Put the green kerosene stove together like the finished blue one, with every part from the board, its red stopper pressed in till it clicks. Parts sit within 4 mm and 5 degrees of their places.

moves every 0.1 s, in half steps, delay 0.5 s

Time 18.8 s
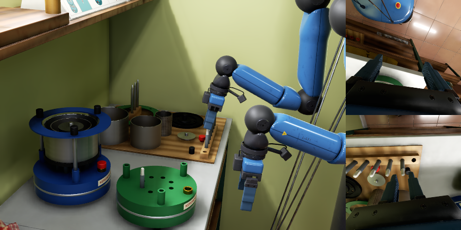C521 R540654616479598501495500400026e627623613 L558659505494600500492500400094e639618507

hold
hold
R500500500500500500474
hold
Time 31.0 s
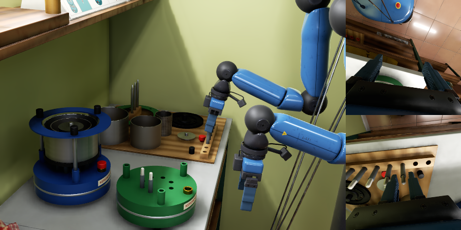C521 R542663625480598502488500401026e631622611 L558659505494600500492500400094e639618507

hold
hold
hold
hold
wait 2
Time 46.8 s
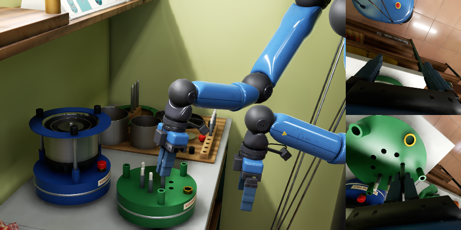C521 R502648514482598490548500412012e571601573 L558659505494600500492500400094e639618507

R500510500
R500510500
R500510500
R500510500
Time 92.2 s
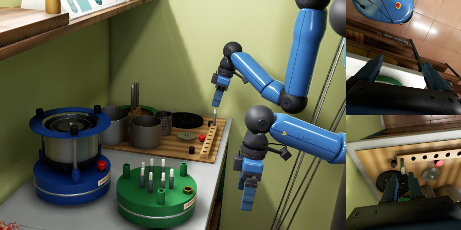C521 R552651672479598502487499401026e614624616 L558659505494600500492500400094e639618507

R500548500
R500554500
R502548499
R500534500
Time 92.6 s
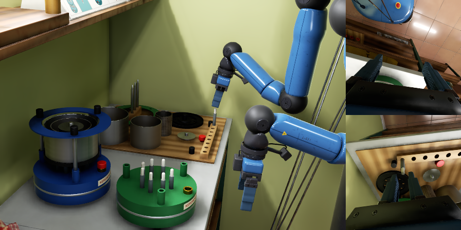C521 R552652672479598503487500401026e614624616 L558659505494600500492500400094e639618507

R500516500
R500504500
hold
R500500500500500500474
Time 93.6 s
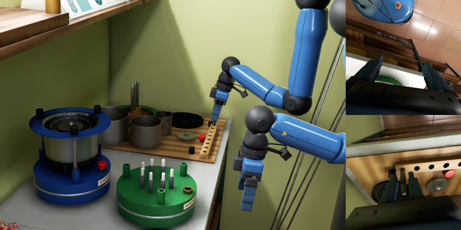C521 R552666671480598503487500401026e617624612 L558659505494600500492500400094e639618507

hold
R500480500
R500462500
R500450500
R497446495
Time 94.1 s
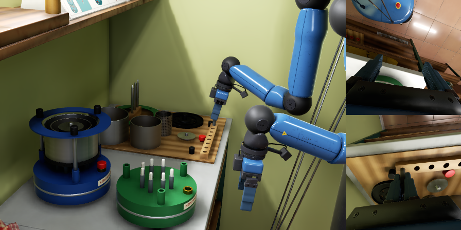C521 R552666671480598503487500401012e617624612 L558659505494600500492500400094e639618507

R480452468500496500500
R459462436500492500500
R450472415500490500500
R447480408500490500500
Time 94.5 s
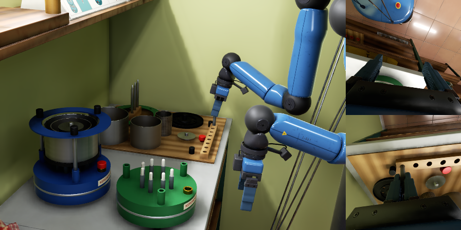C521 R552661671480598503487500401012e617624613 L558659505494600500492500400094e639618507

R447488405498488501500
R446492403498488501500
R449494404498488501500
R451494403498488501500
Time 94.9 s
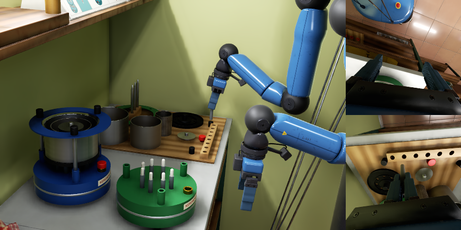C521 R545651660480598503492501400012e616624614 L558659505494600500492500400094e639618507

R451494400498488501500
R452494401497486500500
R454494400497486500500
R456494399498486501500
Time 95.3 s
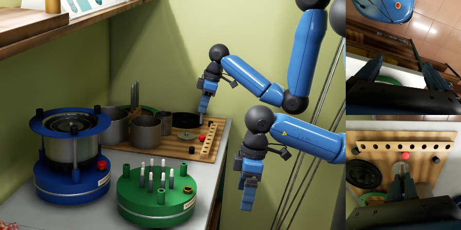C521 R534649641479598502499501400012e615624614 L558659505494600500492500400094e639618507

R459494397498486501500
R462492397500488500500
R463490396500488500500
R465488395498486501500
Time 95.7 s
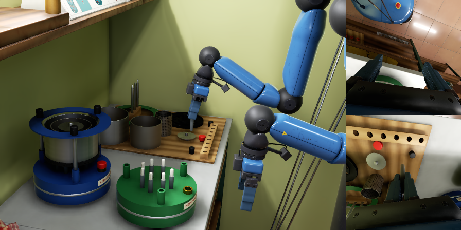C521 R524647620480598499509501400012e610624614 L558659505494600500492500400094e639618507

R468486395497486500500
R473484396497486500500
R478482396498486501500
R481480393500488500500
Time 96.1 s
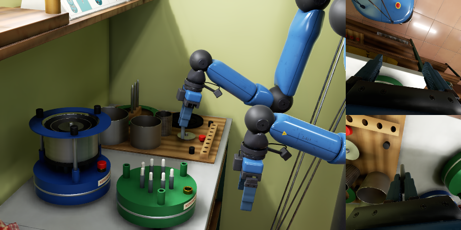C521 R516646597480598497518501402012e600622611 L558659505494600500492500400094e639618507

R488478393500490500500
R494476394498490501500
R502478396498492501500
R509480398
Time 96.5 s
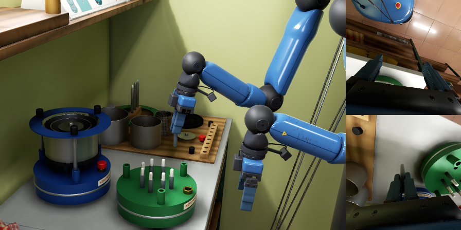C521 R509643574480598495529500404012e590619604 L558659505494600500492500400094e639618507

R509494413500502500500
R508512431499506498500
R499536450497510500500
R490550465498514501500
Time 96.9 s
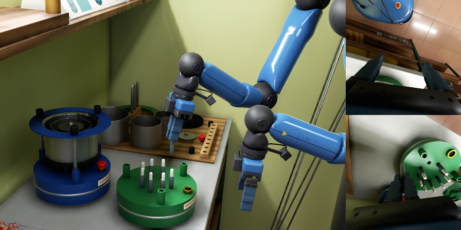C521 R507637548480598493536501407012e580613591 L558659505494600500492500400094e639618507

R490546483498510501500
R494534495
R497518500500502500500
hold
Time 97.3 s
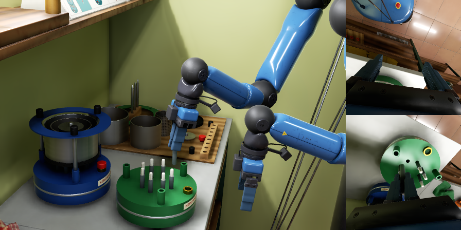C521 R509639533481598494534501406012e578610584 L558659505494600500492500400094e639618507

hold
hold
R501500502
R503504500
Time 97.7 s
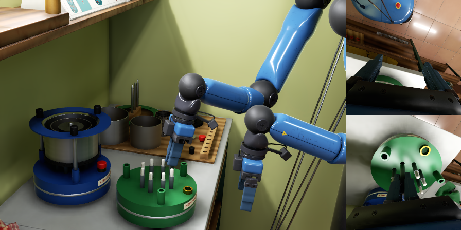C521 R507648529480598494528500404012e579609582 L558659505494600500492500400094e639618507

R502508499
R502510499
R500510500
R500510500
R500510500
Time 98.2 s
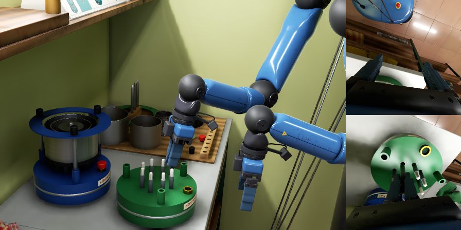C521 R507648529480598495527500404012e579609582 L558659505494600500492500400094e639618507

R500510500
R500510500
R500510500
R500510500
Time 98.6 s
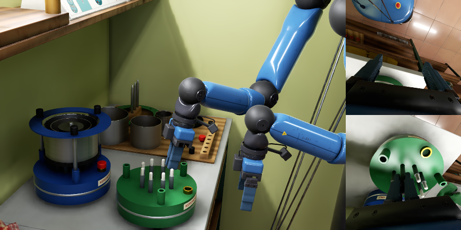C521 R507651529480598495527500404012e579610583 L558659505494600500492500400094e639618507

R500510500
R500510500
R500510500
R500510500
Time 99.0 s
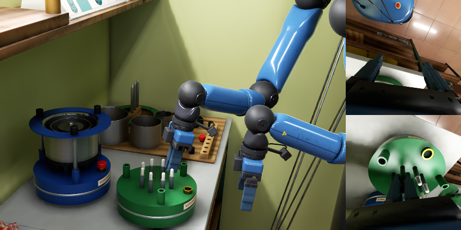C521 R507653529480598495527500404012e579610583 L558659505494600500492500400094e639618507

R500512500
R500512500
R500510500
R500508500
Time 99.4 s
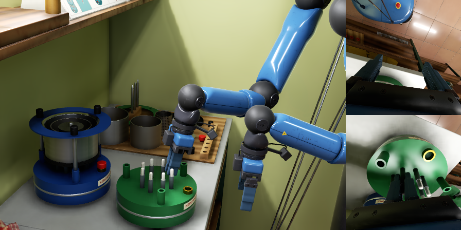C521 R507655529480598495527500404012e580610583 L558659505494600500492500400094e639618507

hold
hold
R500500500500500500510
R500500500500500500507
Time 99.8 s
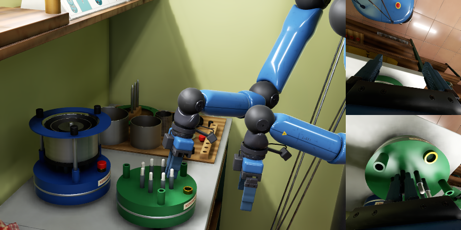C521 R507658529480598495527500404012e580610583 L558659505494600500492500400094e639618507

hold
hold
hold
hold
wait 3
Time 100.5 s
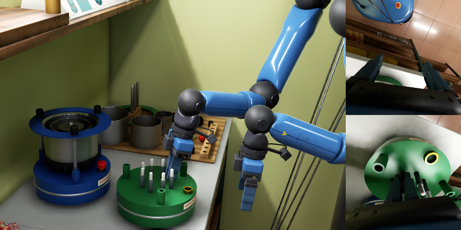C521 R507658529480598495527500404014e580610583 L558659505494600500492500400094e639618507

hold
hold
hold
hold
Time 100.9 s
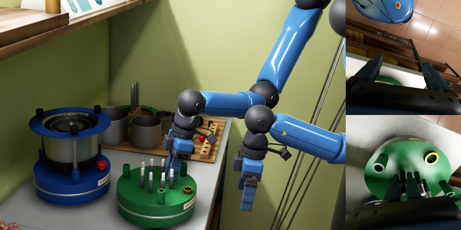C521 R507658529480598495527500404019e580610583 L558659505494600500492500400094e639618507

hold
R500482500
R500462500
R500444500
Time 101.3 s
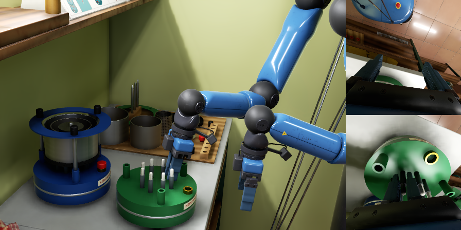C521 R507658529480598495527500404019e580610583 L558659505494600500492500400094e639618507

R501436502
R504442512498502501500
R506456530500506503500
R513468560501510504500
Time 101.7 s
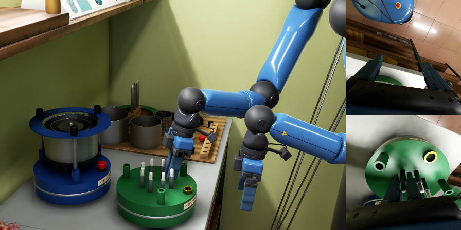C521 R507656529480598495527500404019e580610583 L558659505494600500492500400094e639618507

R520474587499512506500
R524486600499514506500
R525496605499516506527
R526508606500516503500
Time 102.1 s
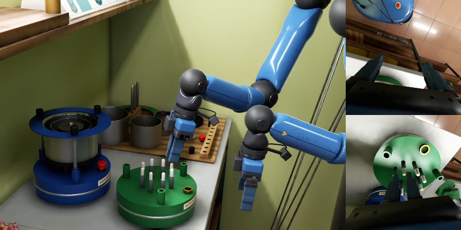C521 R508643531479598494526500404019e579610583 L558659505494600500492500400094e639618507

R525514605500514500500
R527518604502512499500
R528520602503512498500
R528524602502512496500
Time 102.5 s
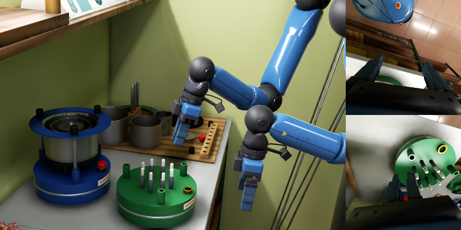C521 R512639550475597495517500401019e585615592 L558659505494600500492500400094e639618507

R528524602501514494500
R530526601501514494500
R529526600501512494500
R529526600500512493500
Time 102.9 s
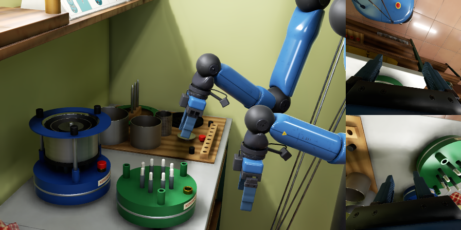C521 R518642573474596498507500400046e596621603 L558659505494600500492500400094e639618507

R529528600501512492500
R529530600501512492500
R529530600501512492500
R529532600500512490500
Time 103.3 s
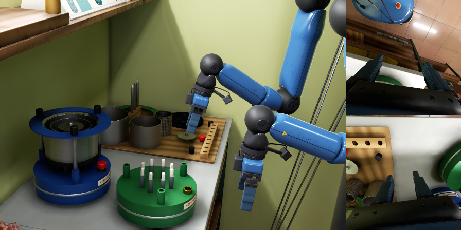C521 R524647595477597500497500400046e607623611 L558659505494600500492500400094e639618507

R528536595499512491500
R526542585500512493500
R522546570500510493500
R514540544
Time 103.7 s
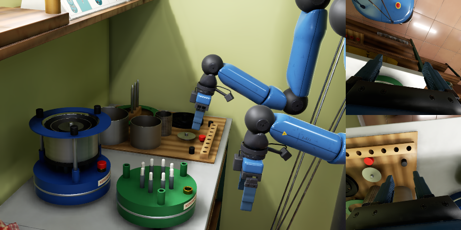C521 R530653617483599502488500401046e614624614 L558659505494600500492500400094e639618507

R505528521502502499500
R501516504
R500504500502500499500
hold
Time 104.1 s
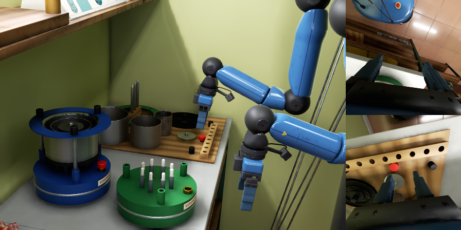C521 R536662637490599501479499402046e616624614 L558659505494600500492500400094e639618507

hold
R498510501
R500520500
R503530500
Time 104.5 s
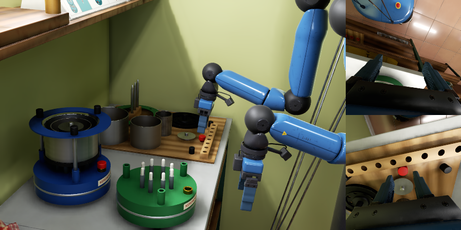C521 R538667641491600502478500403046e617624613 L558659505494600500492500400094e639618507

R501536502
R500530500
R500518500
R500508500
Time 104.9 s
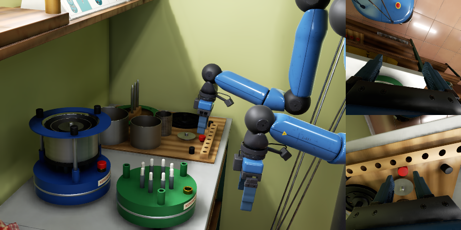C521 R537669641491600502478500403046e617624614 L558659505494600500492500400094e639618507

hold
hold
R500500500500500500460
R500500500500500500460
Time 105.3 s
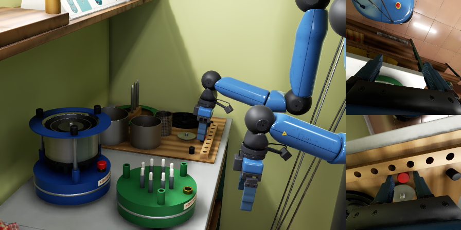C521 R538676641491600502478500403046e618624613 L558659505494600500492500400094e639618507

R500500500500500500460
hold
hold
R500498500500500500464
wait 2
R500500500
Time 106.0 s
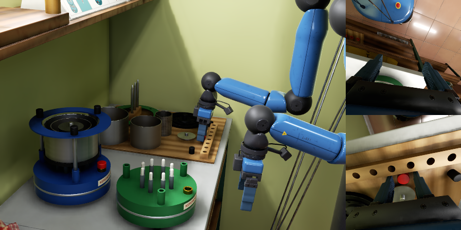C521 R538676641491600502478500403043e618624613 L558659505494600500492500400094e639618507

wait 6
R500480500
R500460500
R500448500
R500446493
R498452455500492500500
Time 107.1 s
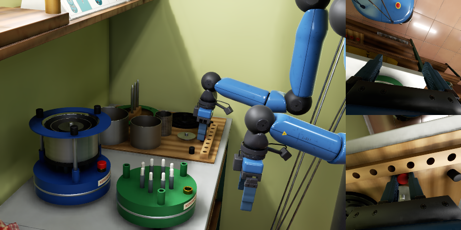C521 R538676641491600502478500403026e618624613 L558659505494600500492500400094e639618507

R493464414500484500500
R494478394500482500500
R495486389499482498500
R494492387499482498500
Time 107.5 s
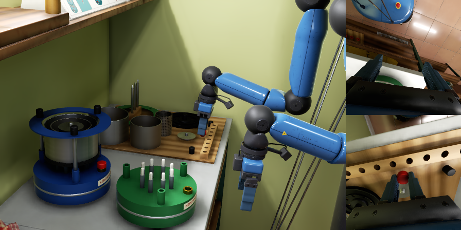C521 R538669641491600502478500403026e617624613 L558659505494600500492500400094e639618507

R494496387497482500500
R493498390497484500500
R492498388498484501500
R491496386498484501500
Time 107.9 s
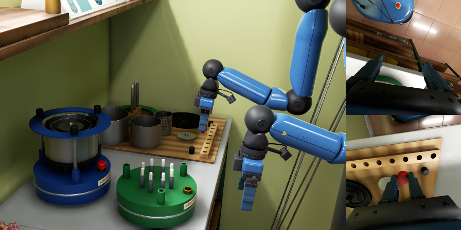C521 R537660626491600502486501401026e618624613 L558659505494600500492500400094e639618507

R491494386497484500500
R492492388499484498500
R492492388499484498500
R489488388497484500500
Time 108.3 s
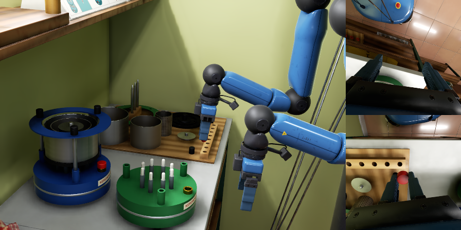C521 R535659602492600501499501400026e616624614 L558659505494600500492500400094e639618507

R486486390498484501500
R483482389498484501500
R482480391498484501500
R478478393499482498500
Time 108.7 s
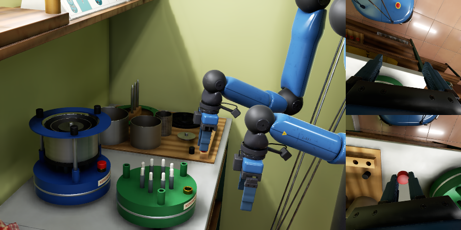C521 R534658577491600500511501401026e608623610 L558659505494600500492500400094e639618507

R474478394499480498500
R468480395498476501500
R465484402498474501500
R465498419498476501500
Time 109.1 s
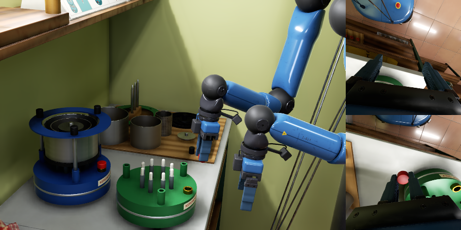C521 R531655553491600499523501403026e597621599 L558659505494600500492500400094e639618507

R470514440498478501500
R481524467500486500500
R492524489
R497516500498498501500
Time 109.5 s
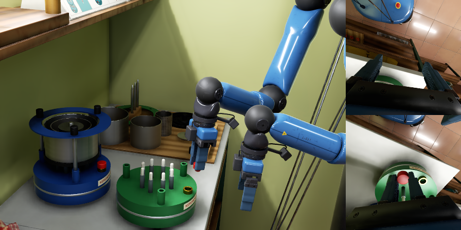C521 R524650527492600497540501408026e583611581 L558659505494600500492500400094e639618507

hold
hold
hold
hold
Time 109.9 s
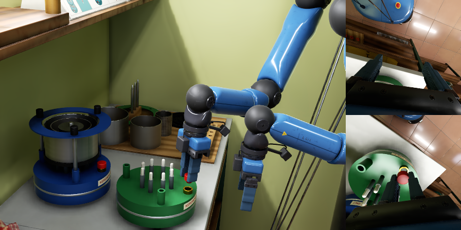C521 R519652516493600496551501414026e579606575 L558659505494600500492500400094e639618507

R502502499497500502500
R502504499496500505500
R502508499
R502510499
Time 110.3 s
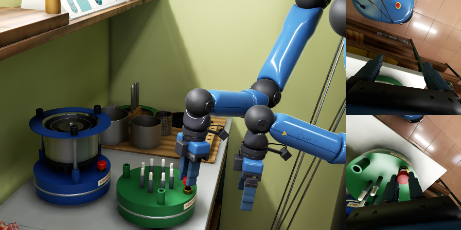C521 R519654516492600496552500415026e579606575 L558659505494600500492500400094e639618507

R500510500
R500510500
R500510500
R501510502
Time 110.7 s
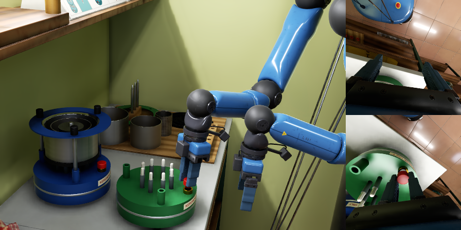C521 R519655516490599494552500415026e580607576 L558659505494600500492500400094e639618507

R501510502
R501512502
R501516502
R501522502
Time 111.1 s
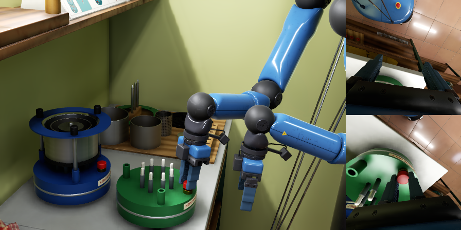C521 R519658516490599494552500415026e580608576 L558659505494600500492500400094e639618507

R501526502
R501530502
R501534502
R499500498
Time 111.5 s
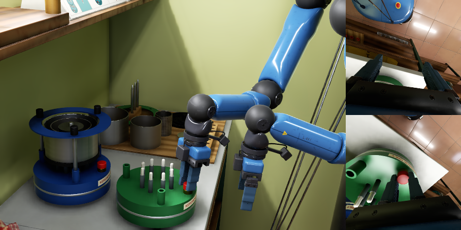C521 R519658516490599494552500415026e580607576 L558659505494600500492500400094e639618507

hold
hold
R499500498498500501500
hold
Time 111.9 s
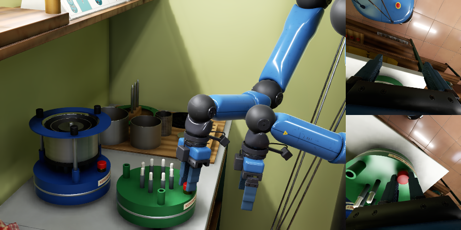C521 R519658516489599494552500415026e580607576 L558659505494600500492500400094e639618507

hold
R500500500
R500498500
hold
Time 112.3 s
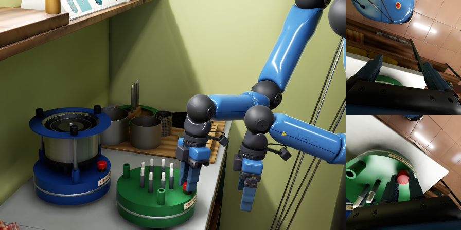C521 R519658516490599494552500415026e580608576 L558659505494600500492500400094e639619507

R500496500
hold
hold
R500500500500500500500
